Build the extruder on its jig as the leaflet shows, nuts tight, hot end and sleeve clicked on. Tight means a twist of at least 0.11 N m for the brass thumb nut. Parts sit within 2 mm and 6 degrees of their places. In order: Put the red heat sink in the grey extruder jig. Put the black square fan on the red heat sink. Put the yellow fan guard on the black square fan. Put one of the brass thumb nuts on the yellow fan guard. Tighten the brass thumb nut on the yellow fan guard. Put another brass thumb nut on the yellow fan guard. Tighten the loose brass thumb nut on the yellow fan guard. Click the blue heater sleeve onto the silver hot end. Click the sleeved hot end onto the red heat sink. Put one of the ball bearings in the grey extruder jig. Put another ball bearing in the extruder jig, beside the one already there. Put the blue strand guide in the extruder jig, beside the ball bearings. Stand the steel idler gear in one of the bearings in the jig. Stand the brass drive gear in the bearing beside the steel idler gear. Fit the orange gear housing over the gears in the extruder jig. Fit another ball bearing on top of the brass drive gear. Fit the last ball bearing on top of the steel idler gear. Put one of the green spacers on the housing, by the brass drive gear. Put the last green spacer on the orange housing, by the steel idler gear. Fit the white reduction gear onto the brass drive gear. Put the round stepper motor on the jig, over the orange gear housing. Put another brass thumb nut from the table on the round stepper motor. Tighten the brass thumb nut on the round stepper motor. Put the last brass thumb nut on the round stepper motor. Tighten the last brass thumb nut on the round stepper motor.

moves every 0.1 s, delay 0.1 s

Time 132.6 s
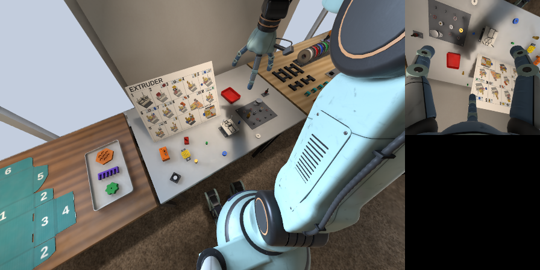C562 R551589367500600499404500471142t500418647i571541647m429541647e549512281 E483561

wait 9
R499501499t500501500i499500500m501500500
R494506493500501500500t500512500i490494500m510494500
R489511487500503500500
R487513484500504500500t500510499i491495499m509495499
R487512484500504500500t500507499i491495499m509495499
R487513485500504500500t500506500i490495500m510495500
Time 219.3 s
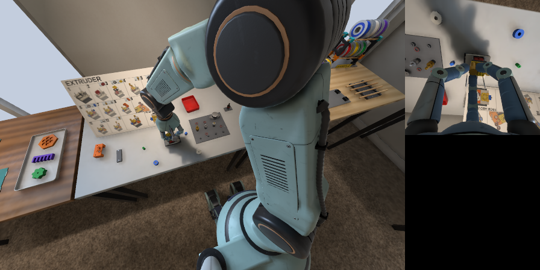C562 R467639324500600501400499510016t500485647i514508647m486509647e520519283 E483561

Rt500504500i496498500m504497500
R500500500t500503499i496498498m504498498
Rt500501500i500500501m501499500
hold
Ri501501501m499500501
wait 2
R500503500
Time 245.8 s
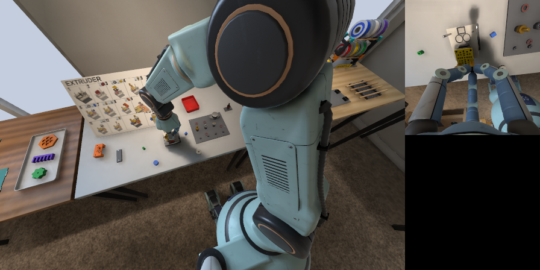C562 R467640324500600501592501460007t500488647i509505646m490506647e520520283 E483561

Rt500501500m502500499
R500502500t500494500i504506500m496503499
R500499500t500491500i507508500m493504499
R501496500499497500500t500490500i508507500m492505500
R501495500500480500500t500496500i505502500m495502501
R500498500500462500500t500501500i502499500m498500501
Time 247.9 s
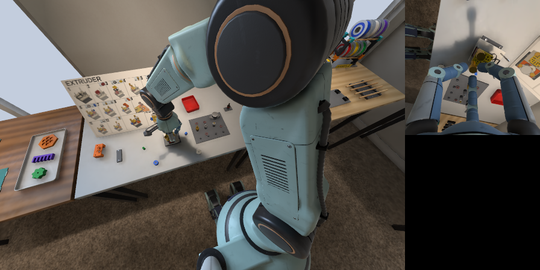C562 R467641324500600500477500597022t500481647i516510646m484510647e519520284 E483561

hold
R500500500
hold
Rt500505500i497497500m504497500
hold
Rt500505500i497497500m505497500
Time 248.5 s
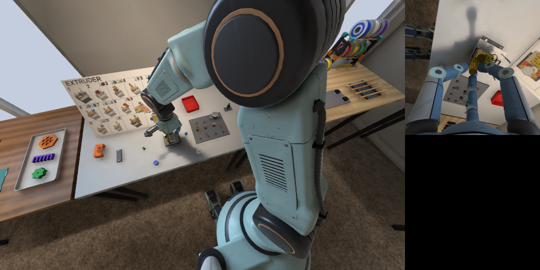C562 R467642324500600500478500597017t500484647i515508646m486508647e519521284 E483561

Rt500505500i496498500m505497500
Rt500501500i501500500m505497500
Rt500505498i494497497m506496497
Rt500512493i484491490m516491489
Rt500515491i480489487m519489486
R500500500500501500500i482489488m518490487
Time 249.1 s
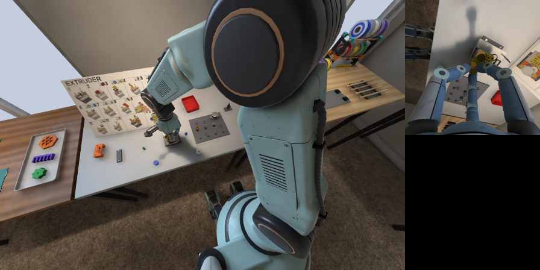C562 R467642324500600500478500597011t500487647i513508646m489506647e519521284 E483561

R500499500500509500500i482489489
R500499500500518500500
R500499500500522500500i482490489
R500499500500522500500
R500499500500523500500
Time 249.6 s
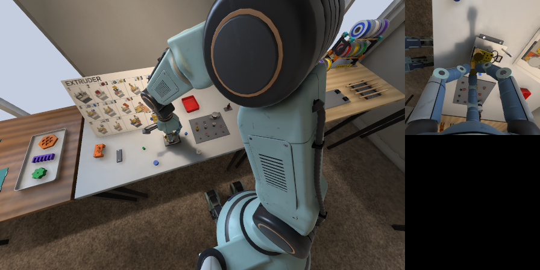C562 R468642324500600500503500600010t500487646i513506646m490507646e519521284 E483561

R500499500500523500500t500515492i480490488m518488487
R500499500500523500500
R500499500500523500500t500516491i479490487m519488486
R500499500500523500500i478490487
R500499500500523500500t500517491m520487486
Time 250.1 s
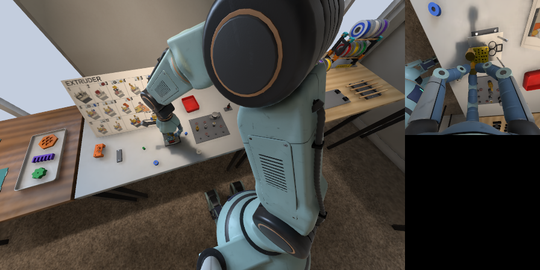C562 R468642324500600500545500589010t500487646i513506646m490506646e519521284 E483561

R500499501500523500500i477489486m520487485
R500499501500521500500t500517490
R500499501501513500500t500519489i476488484m522486483
Rt500520488i475488483m523485482
hold
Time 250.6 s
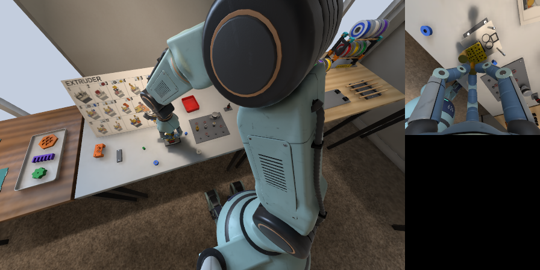C562 R467642324500600500572500570010t500487646i513506646m490506646e519521284 E483561

hold
R501499501500492500500t500510495i487494493m513492492
R501499501500486500500t500500501i500499500m501500500
R500499500500489500500t500498500i502501500m498501500
R500499500500492500500t500496500i504502500m497503500
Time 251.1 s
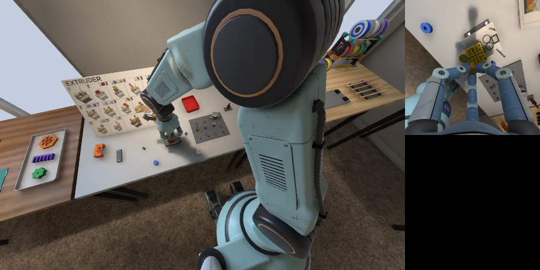C562 R467642324500600500563500578013t500486647i513507646m488506647e519521284 E483561

R500500500500482500500m497503499
R500500500500469500500
R500500500500462500500t500498500m497502500
R501500500500460500500t500498500
R501500500500460499500i500501501
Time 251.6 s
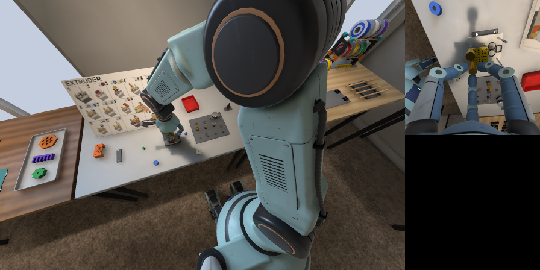C562 R467642324500600500527500596020t500482647i517509646m485509646e519520284 E483561

R500500500500463499500
R499501500500477500500i500501500m499500500
hold
R500500500500499500500
hold
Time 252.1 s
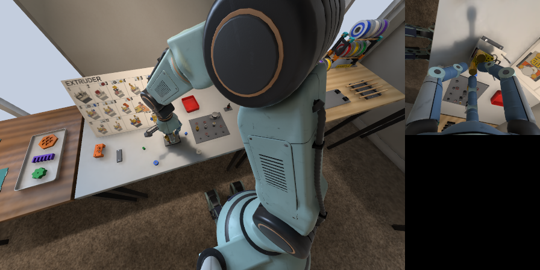C562 R467642324500600500477500597023t500481647i517510646m483510646e519521284 E483561

Rt500505500i497498500m504498500
hold
Rt500505500i497498500
Rt500505500i496498500m504498500
Rt500505500i496498500m504498500
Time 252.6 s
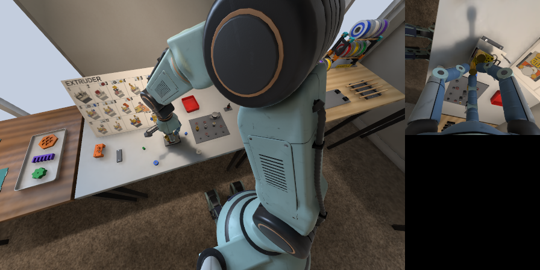C562 R467642324500600500477500597014t500486647i514508647m487508646e519521284 E483561

Rt500500499i501500500m504498500
Rt500505497i494496497m505497497
Rt500513493i484491490m515491490
Rt500517492i480489488m518490488
hold
R500499500500501500500t500515492
R500499500500507500500
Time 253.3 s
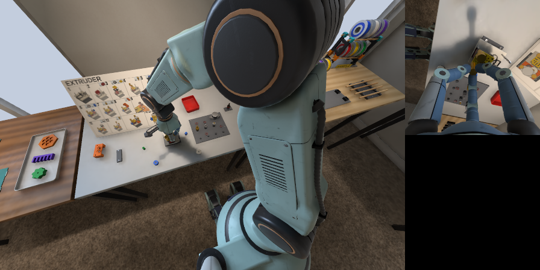C562 R467642324500600500477500597010t500488646i512507646m489507646e519521284 E483561

R500500500500514500500
R500500500500517500500
R500499501500517500500i481489488m517489488
R500499501500517500500
R500500500500517500500t500516491i480489487m517488487
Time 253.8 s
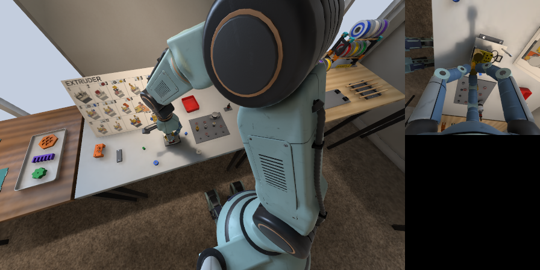C562 R467642324500600500503500600010t500488646i513507646m490507646e519521284 E483561

R500499500500517500500t500518490i477488485m519487486
R500499500500517500500t500519489i476488484m521486485
R500499501500518500500i475488483m521485484
R500499501501517501500
R500499501501517501500t500520488i474487482m522485483
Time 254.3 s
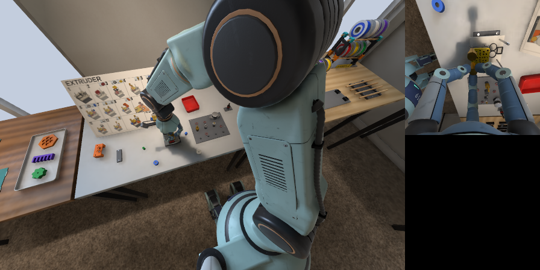C562 R467642324500600500535500594010t500488646i513506646m490507646e519521284 E483561

R500499500500517500500
R500499501500517500500
R501499501500517500500
R501499501500518500500
R501499501500517500500
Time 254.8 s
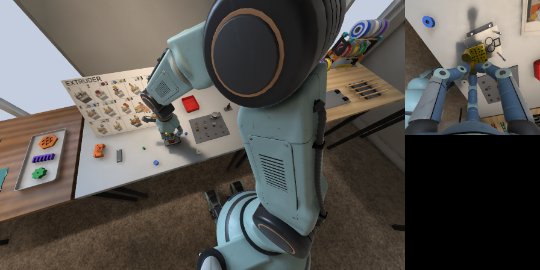C562 R467642324500600500562500578010t500488646i513506646m490507645e519521284 E483561

R501499501500510500500
hold
Ri473489482m521484483
hold
R500500500
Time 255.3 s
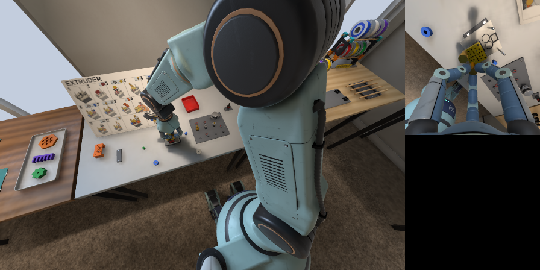C562 R467642324500600500572500570010t500488646i513506646m490507645e519521284 E483561

hold
hold
hold
R501499501500493500500t501518490i477490485m519486486
R501499501500486500500t500508496i490496495m508494495
R501499501500489500500t500499500i501500500m500501500
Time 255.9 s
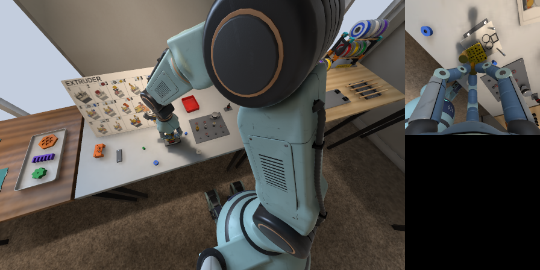C562 R467642324500600500569500573010t500488646i512506646m489506646e519521284 E483561

R501499501500493500500t500497500i503501500m498502500
R501500500500483500500t500496500i504502500m497503500
R500500500500469499500t500495499i505503500m495503500
R500500500500462499500t500495499i502502500
R500500500500460500500t500497500
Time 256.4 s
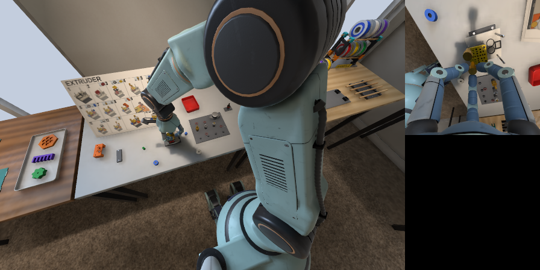C562 R467642324500600500534500594021t500482646i517509646m485509646e519521284 E483561

R500500500500460500500
R500500500501464500500
R500500500500478500500
R500500500500492500500
hold
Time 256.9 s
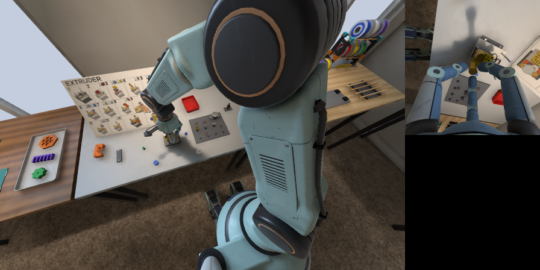C562 R468642324500600500477500597024t500480647i517510646m483510646e519521284 E483561

hold
Rt500505500i496498500m503498500
hold
Rt500505500
Rt500505500i496498500m503498500
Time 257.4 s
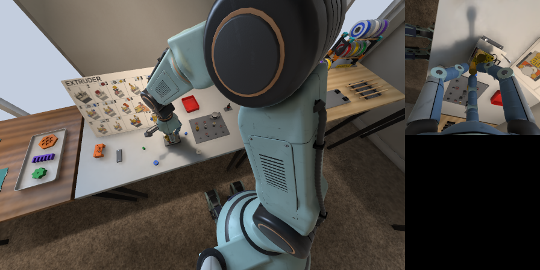C562 R467642324500600500477500597017t500484647i514508646m485509646e519520284 E483561

Rt500505500i501500500m503498500
Rt500500499i501500500m503498501
Rt500499499m504498500
Rt500506498i494496498m504498498
Rt500514494i484491491m513492491
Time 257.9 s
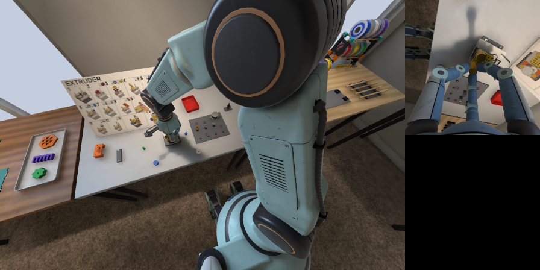C562 R467642324500600500477500597014t500486646i515508647m488507647e519520284 E483561

Rt500518492i480489488m518490488
R500500500500501500500
R500500500500507500500t500515492
R499500500500514500500t500517491i479488487m519489487
R499500501500517500500t500515492i480489488m517489488
